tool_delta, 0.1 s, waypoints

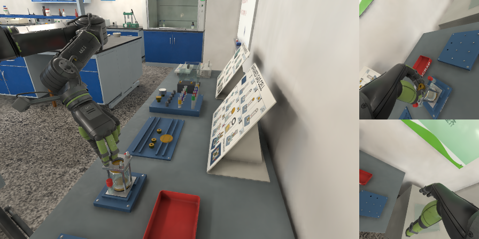R -298 44 42, 0 100 0, 90 0 -44, 96, tips 15 -12 123, 21 106 124, 4 106 125, -13 107 122, -28 104 102. L -183 332 410, 12 99 4, -79 8 61, 10, tips 15 -34 124, 24 -60 125, 6 -58 125, -10 -43 56, -22 -42 50. Base. Camera 467, 1 48 88, 100 -1 0

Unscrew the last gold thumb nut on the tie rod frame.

R500501501500500500500 L501499500495496450490t502486495i498508497m500506497r500500500l500500500 B500500500
